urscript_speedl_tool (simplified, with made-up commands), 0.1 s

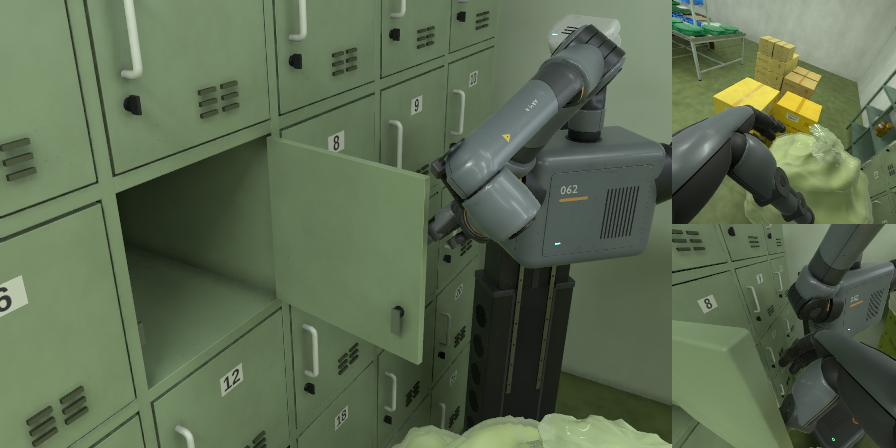R 134 435 918, -60 69 40, 55 -1 84, 63, tips 16 7 124, 27 86 125, 6 87 125, -13 40 67. L 621 347 849, -75 67 1, -11 -14 98, 96, tips 17 13 122, 29 -106 123, 6 -107 125, -18 -107 121. Camera 1731, -1 41 91, 100 2 0

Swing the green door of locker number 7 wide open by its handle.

right: speedl(in_tool([0.003, 0.033, 0.008, 0.00, 0.00, 0.00]), a=5)
right: rq_move(89)
right: set_thumb([0.000, 0.000, 0.000])
right: set_index([0.000, 0.000, 0.000])
right: set_middle([0.000, 0.000, 0.000])
right: set_ring([0.000, 0.000, 0.000])
left: speedl(in_tool([0.000, 0.000, 0.000, 0.00, 0.00, 0.00]), a=5)
left: rq_move(0)
left: set_thumb([0.000, 0.000, 0.000])
left: set_index([0.000, 0.000, 0.000])
left: set_middle([0.000, 0.000, 0.000])
left: set_ring([0.000, 0.000, 0.000])
